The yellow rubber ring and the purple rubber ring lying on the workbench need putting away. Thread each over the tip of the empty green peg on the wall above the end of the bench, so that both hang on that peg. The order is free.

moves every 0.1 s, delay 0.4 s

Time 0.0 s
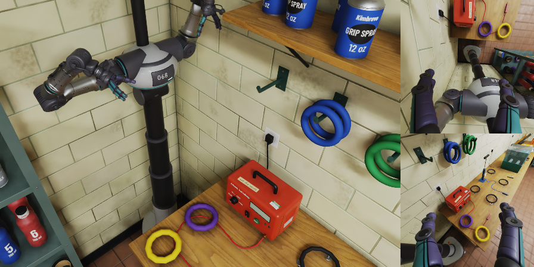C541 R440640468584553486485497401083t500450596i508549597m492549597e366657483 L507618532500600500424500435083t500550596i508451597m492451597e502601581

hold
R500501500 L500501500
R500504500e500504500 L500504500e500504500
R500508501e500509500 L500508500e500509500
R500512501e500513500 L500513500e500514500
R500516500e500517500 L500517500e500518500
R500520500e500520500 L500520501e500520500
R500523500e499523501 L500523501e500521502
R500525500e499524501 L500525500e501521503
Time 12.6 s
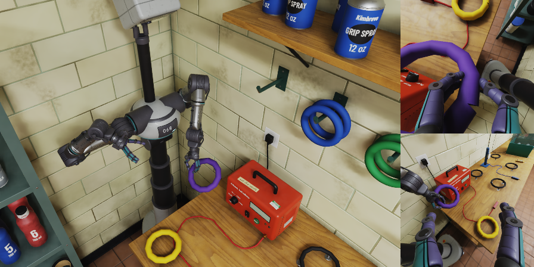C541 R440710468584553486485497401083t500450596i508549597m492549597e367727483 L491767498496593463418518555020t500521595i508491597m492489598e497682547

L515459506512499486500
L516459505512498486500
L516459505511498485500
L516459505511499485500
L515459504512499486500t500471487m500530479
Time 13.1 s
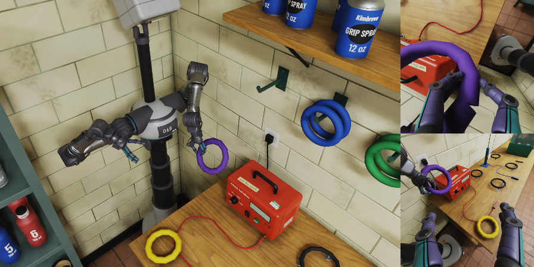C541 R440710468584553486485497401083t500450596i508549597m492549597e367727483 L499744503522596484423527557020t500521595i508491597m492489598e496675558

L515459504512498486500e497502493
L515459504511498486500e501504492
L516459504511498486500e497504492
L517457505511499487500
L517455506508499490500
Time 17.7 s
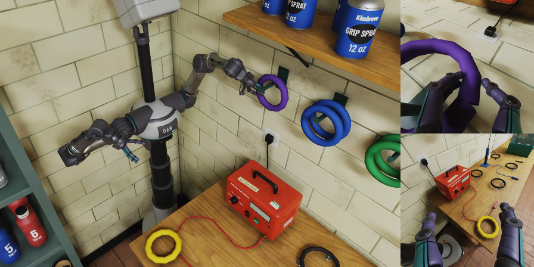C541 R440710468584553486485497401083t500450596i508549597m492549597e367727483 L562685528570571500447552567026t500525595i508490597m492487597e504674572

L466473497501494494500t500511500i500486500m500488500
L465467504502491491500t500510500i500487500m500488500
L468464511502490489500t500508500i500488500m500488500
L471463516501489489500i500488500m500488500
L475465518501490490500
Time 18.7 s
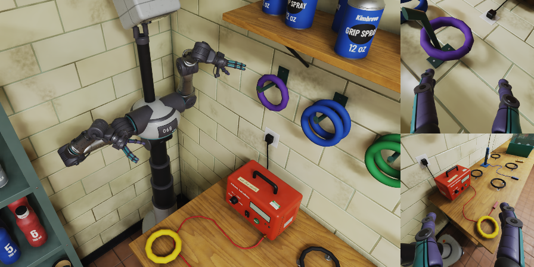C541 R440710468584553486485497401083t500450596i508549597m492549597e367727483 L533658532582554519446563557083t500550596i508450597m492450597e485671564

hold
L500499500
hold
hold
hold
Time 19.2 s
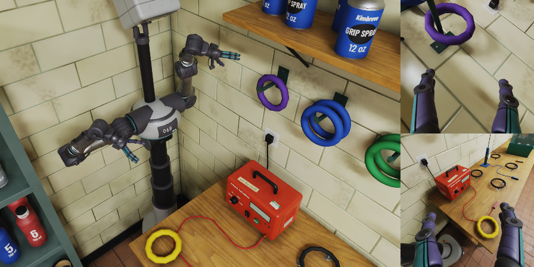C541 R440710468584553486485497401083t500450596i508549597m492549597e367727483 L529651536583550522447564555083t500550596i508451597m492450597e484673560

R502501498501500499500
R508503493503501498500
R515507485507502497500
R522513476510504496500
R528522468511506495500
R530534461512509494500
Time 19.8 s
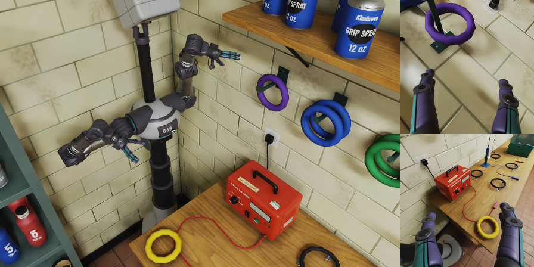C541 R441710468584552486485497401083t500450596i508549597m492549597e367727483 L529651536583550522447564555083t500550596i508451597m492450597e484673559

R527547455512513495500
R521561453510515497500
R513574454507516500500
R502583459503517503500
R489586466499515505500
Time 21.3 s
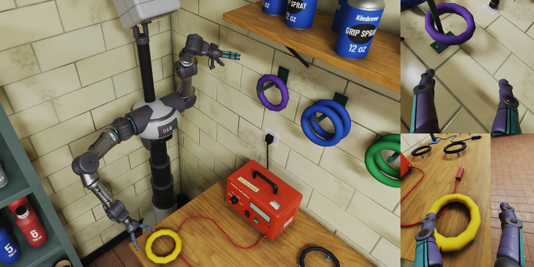C541 R442794426570555454441509420083t500450596i508549597m492549597e385729469 L529651536583550522447564555083t500550596i508451597m492450597e484672560

R500499500
hold
R501501499t500503500i500497500m500497500
R504504497t500507500i500493500m500493500
R509509494500499500500t500510500i500490500m500490500
R513516490t500511500i500490500m500490500
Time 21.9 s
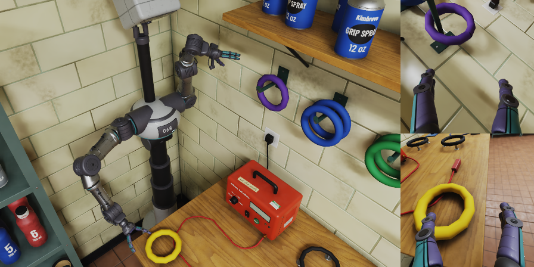C541 R436800427569556453442504419083t500450596i508549597m492549597e386730469 L529651536583550522447564555083t500550596i508451597m492450597e484673560

R517521488501500500500t500509500i500490500m500490500
R518524488501500499500t500507500i500490500m500490500
R516523490t500506500i500496500m500496500
R512519493t500505500i500496500m500496500
R509514495t500499500i500497500m500497500
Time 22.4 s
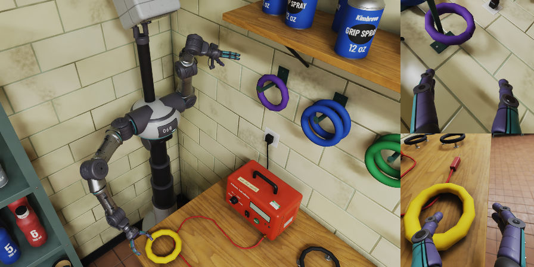C541 R441806423569556454443504418065t500462596i508538597m492538597e393733466 L529651536583550522447564555083t500550596i508451597m492450597e484673560

R506510496t500510500i500487499m500487499
R503506497t500498500i500499500m500499500
R501502499t500501500i500501500m500501500
Rt500499499
hold
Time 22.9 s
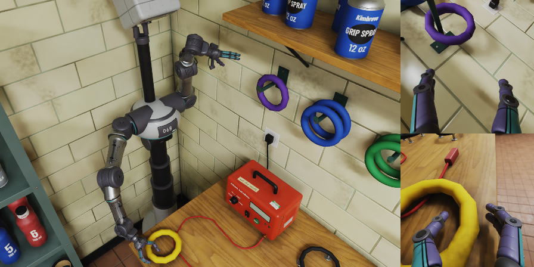C541 R448816419569556455443505418051t500468597i508530597m492530597e407744465 L529651536583550522447564555083t500550596i508451597m492450597e484673560

hold
Rt500502500i500496500m500496500
Rt500505500i500495500m500495500
Rt500505500
Rt500505500i500495500m500495500
Rt500505500i500495500m500495500
Rt500505500i500494500m500494500
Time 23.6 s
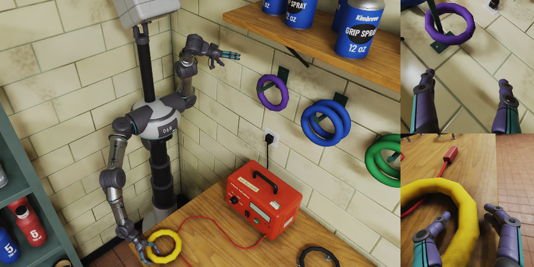C541 R448817418569556455443505418045t500471596i508528597m492528597e409746466 L529651536583550522447564555083t500550596i508451597m492450597e484673560

Rt500505500i500494500m500494500
Rt500505500i500494500m500494500
Rt500505500i500494500m500494500
Rt500501500i500496500m500499500
Rt500513495i500490496m500489496
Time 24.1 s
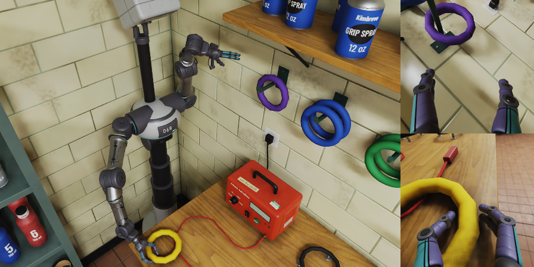C541 R448817418569556454443505418030t500478596i508520597m492520597e409746466 L529651536583550522447564555083t500550596i508451597m492450597e484673560

Rt500525487i500481491m500480491
Rt500532479i500475486m500474486
Rt500530480i500476487
R501497501t500530481i500475488m500474487
R502493501
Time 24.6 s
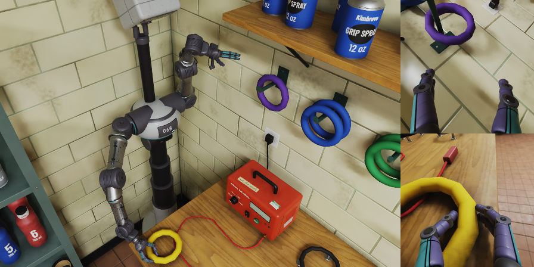C541 R448817418569556454443505418023t500482596i508516597m492517597e409746466 L529651536583550522447564555083t500550596i508451597m492450597e484673560

R504484501
R510475503
R517467508502499498500
R523460513504499495500
R527457516506499493500
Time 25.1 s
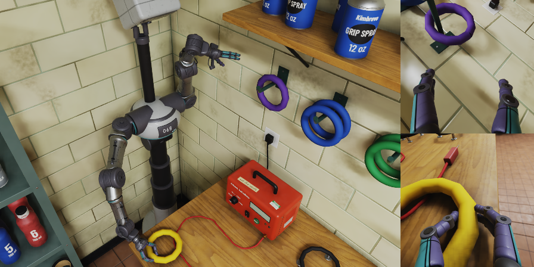C541 R449816418569556454442505418020t500484595i508514596m492516597e408745465 L529651536583550522447564555083t500550596i508451597m492450597e484673560

R529458518508499491500
R530459519509499489500e492483501
R530460519509499488500
R530460520509499488500
R531460522509498488500
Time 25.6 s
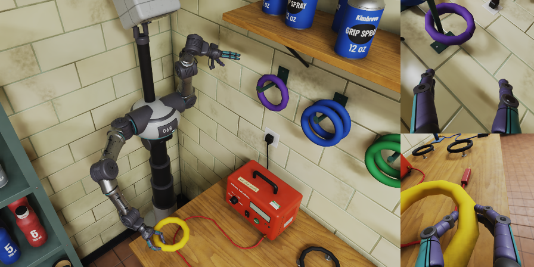C541 R459798423573554458444512418020t500484595i508514597m492516597e403730463 L529651536583550522447564555083t500550596i508451597m492450597e484673560

R530461522509498488500
R529461522509499488500
R530461523509499489500
R529462523509499489500
R529461524509499488500
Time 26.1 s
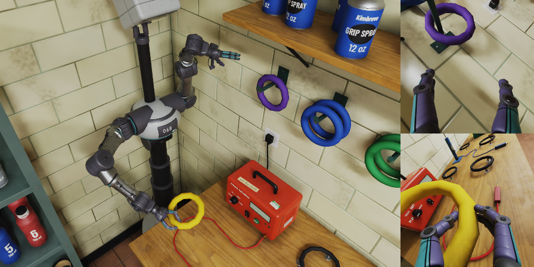C541 R476775434585543468451537421020t500484595i508514597m492516597e401721464 L529651536583550522447564555083t500550596i508451597m492450597e484673560

R529461524509499488500
R528461524509499488500
R528461524509499489500
R528461524509499489500
R529462524509499488500
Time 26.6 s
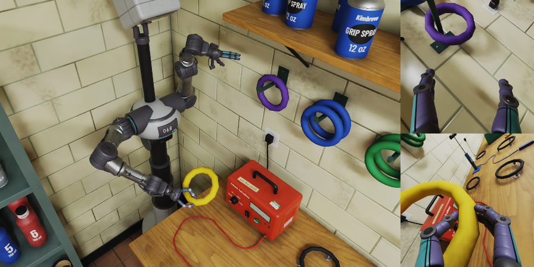C541 R493754446593528476463559428020t500484595i508514597m492516597e407712465 L529651536583550522447564555083t500550596i508451597m492450597e484673560

R529462524509498488500
R528462524509498488500e523487510
R528462524509499488500e524487512
R529461525509499489500
R530462525509499489500
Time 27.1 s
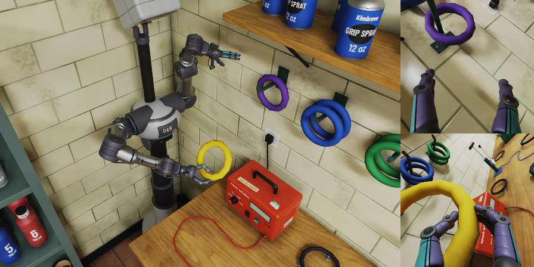C541 R509733459598510481480577439020t500484595i508514597m492516597e417704468 L529651536583550522447564555083t500550596i508451597m492450597e484673560

R530463524509499488500
R530463524509499489500
R530463524507499491500
R527467523505499493500
R523472520503500496500
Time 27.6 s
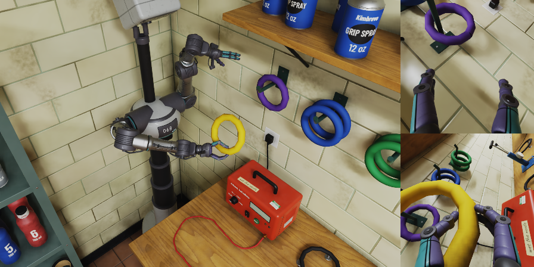C541 R526711472598491483500588452020t500484595i508515597m492516597e431698475 L529651536583550522447564555083t500550596i508451597m492450597e484673560

R517479515502500498500
R511486510t500528483i500475487m500472486
R506493505
R502497502
hold
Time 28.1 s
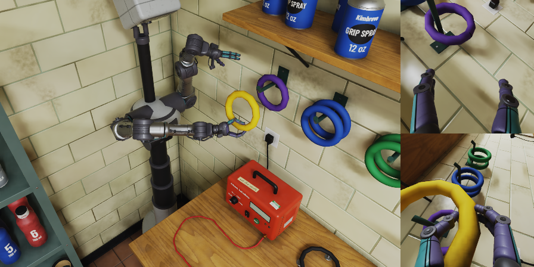C541 R541693484596478483514592463020t500484595i508515597m492516597e445696485 L529651536583550522447564555083t500550596i508451597m492450597e484673560

hold
R500495500499500500500
R503490502498500500500
R510485506495501499500
R518483510492501498500
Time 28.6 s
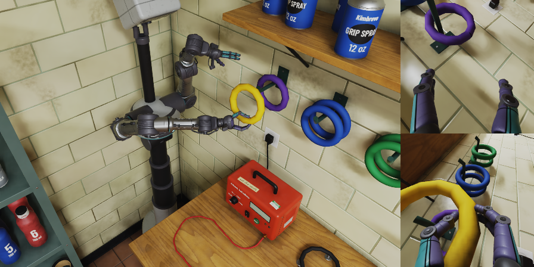C541 R545689487596478483515592464020t500484595i508515597m492516597e448695489 L529651536583550522447564555083t500550596i508451597m492450597e484673560

R523489515493501498500
R525497518495501498500
R522506518
R517513515
R510516510
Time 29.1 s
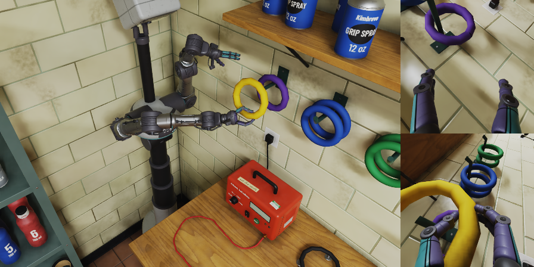C541 R548684489596476483516590458020t500484595i508515597m492516597e453695494 L529651536583550522447564555083t500550596i508451597m492450597e484673560

R505515505
R502512502
R501508501
R500504501
R500501500500500500500
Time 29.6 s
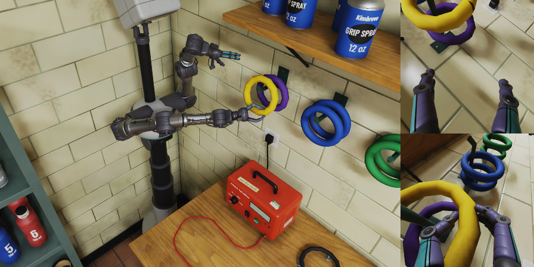C541 R560687498595473484517586453020t500484595i508515597m492516597e464705505 L529651536583550522447564555083t500550596i508451597m492450597e484673560

hold
hold
R499501500t500523489i500480491m500478490
Rt500508498i500493498m500492498
R498500500t500500499i500501500m500501500
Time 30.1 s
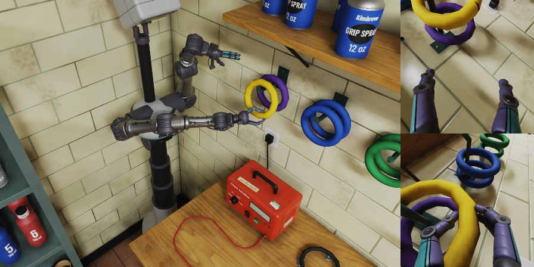C541 R561691498595473484517586452020t500484595i508515597m492516597e464707505 L529651536583550522447564555083t500550596i508451597m492450597e484673560

Rt500500499
R499500500t500500499i500501500m500501500
R498500500i500501500m500501500
R495500499t500499500i500503500m500503500
R490501498t500494501i500508500m500507500
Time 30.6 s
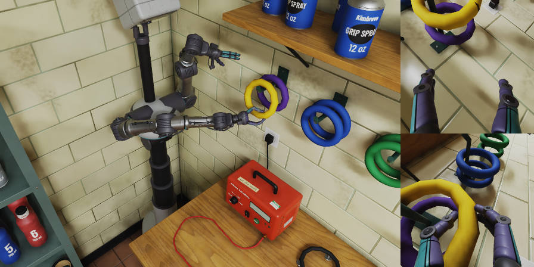C541 R560692498595473484517586453023t500482595i508515597m492517597e464706504 L529651536583550522447564555083t500550596i508451597m492450597e484673560

R482501495t500489501i500511500m500509500e484481485
R473502493t500485500i500512499m500511499
R465505489t500487500i500512500m500511500
R460509485t500489500i500512500m500512500
R459512482499500500500t500490500i500512500m500512500
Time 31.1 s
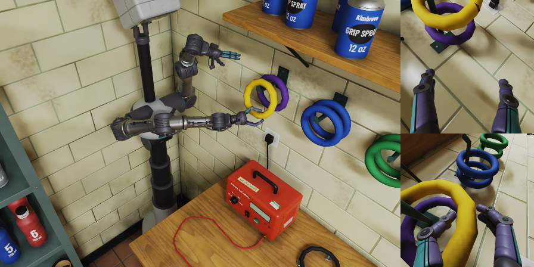C541 R558692498595473484517586453030t500478595i508519597m492520597e462703501 L529651536583550522447564555083t500550596i508451597m492450597e484673560

R461514480t500490500i500512499m500512499
R467514482t500491500i500512499m500512499
R475512486t500493500i500509500
R484508491m500505500
R490505494
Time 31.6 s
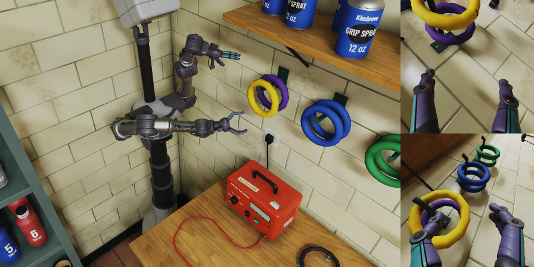C541 R539696491595472484517586452065t500460596i508537597m492537597e445694487 L529651536583550522447564555083t500550596i508451597m492450597e484673560

hold
R499501500
hold
hold
hold
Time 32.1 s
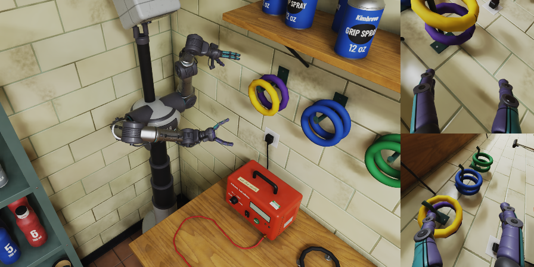C541 R526701484595473484517586452083t500450596i508550597m492549597e434695478 L529651536583550522447564555083t500550596i508451597m492450597e484673560

hold
hold
hold
hold
hold
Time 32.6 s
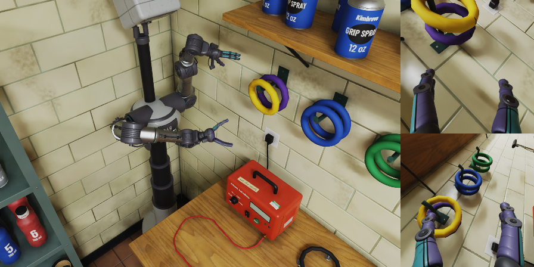C541 R526702484595473484517586452083t500450596i508549597m492549597e434695478 L529651536583550522447564555083t500550596i508451597m492450597e484673560

hold
hold
hold
hold
hold
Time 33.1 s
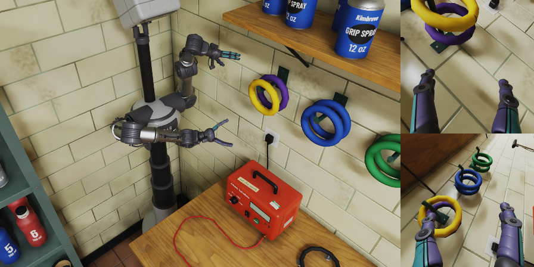C541 R526702484595473484517586452083t500450596i508549597m492549597e434695478 L529651536583550522447564555083t500550596i508451597m492450597e484673560

hold
hold
hold
hold
hold
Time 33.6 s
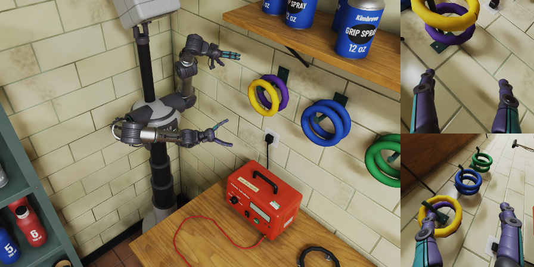C541 R526702484595473484517586452083t500450596i508549597m492549597e434695478 L529651536583550522447564555083t500550596i508451597m492450597e484673560

hold
hold
hold
hold
hold
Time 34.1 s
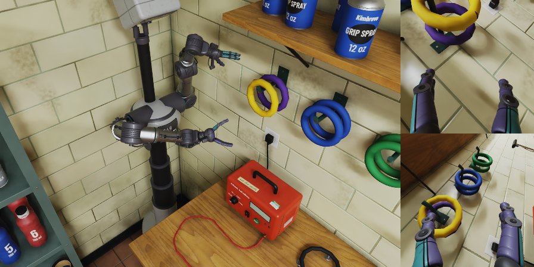C541 R526702484595473484517586452083t500450596i508549597m492549597e434695478 L529651536583550522447564555083t500550596i508451597m492450597e484673560

hold
hold
hold
hold
hold
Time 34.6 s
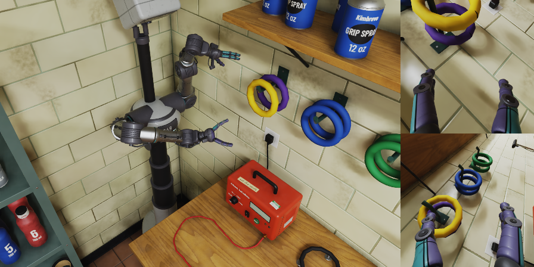C541 R526702484595473484517586452083t500450596i508549597m492549597e434695478 L529651536583550522447564555083t500550596i508451597m492450597e484673560

hold
hold
hold
hold
hold
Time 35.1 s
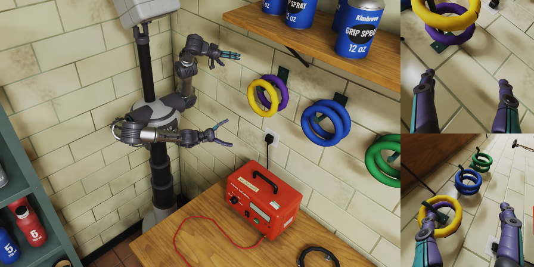C541 R526702484595473484517586452083t500450596i508549597m492549597e434695478 L529651536583550522447564555083t500550596i508451597m492450597e484673560

hold
hold
hold
hold
hold
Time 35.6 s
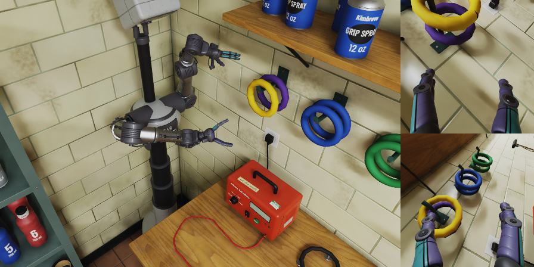C541 R526702484595473484517586452083t500450596i508549597m492549597e434695478 L529651536583550522447564555083t500550596i508451597m492450597e484673560

done
